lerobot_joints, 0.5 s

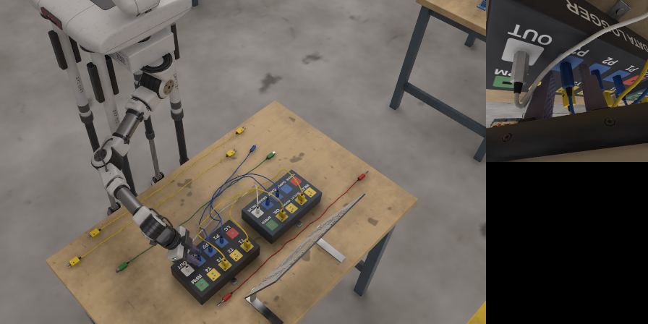R joints 77 72 -76 76 -84 76 129, 792 -306 86, 40 40 -83, -70 71 0, 30. Torso joints 673. Base. Camera 1511 -815 1649, -45 45 -77, 70 71 1
{"j1.pos": 77.2, "j2.pos": 72.1, "j3.pos": -76.1, "j4.pos": 75.6, "j5.pos": -84.5, "j6.pos": 76.2, "j7.pos": 128.9, "grip.pos": 27, "t1.pos": 672.8, "forward.pos": 0.0, "left.pos": 0.0, "turn_left.pos": 0.0}

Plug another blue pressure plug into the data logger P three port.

{"j1.pos": 79.5, "j2.pos": 78.8, "j3.pos": -71.6, "j4.pos": 77.3, "j5.pos": -79.0, "j6.pos": 82.7, "j7.pos": 131.2, "grip.pos": 28, "t1.pos": 672.9, "forward.pos": 0.0, "left.pos": 0.1, "turn_left.pos": 0.0}
